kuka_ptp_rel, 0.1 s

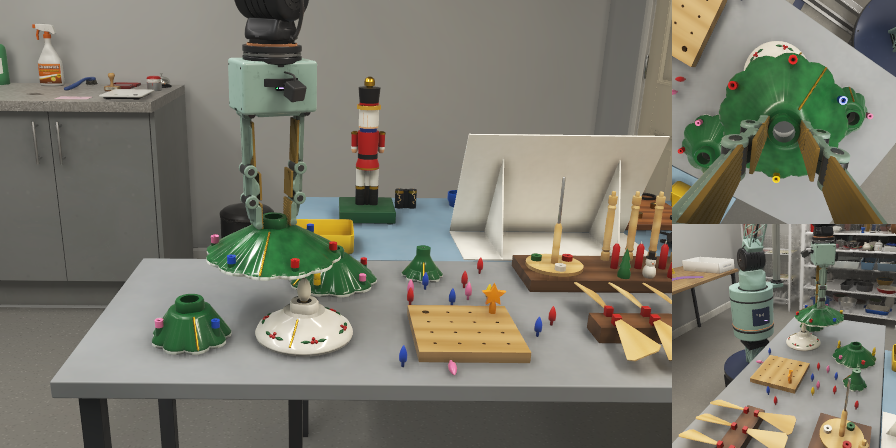R joints -2 24 116 1 40 121, 674 25 197, 0 1 -100, -86 50 0, 44. Torso joints 16. Base. Camera -134 -677 513, 78 55 -30, 58 -81 1

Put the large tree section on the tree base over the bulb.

PTP_REL {A1 1.55, A2 -0.34, A3 0.51, A4 -0.07, A5 -0.38, A6 0.52}
GRIP(34.3)
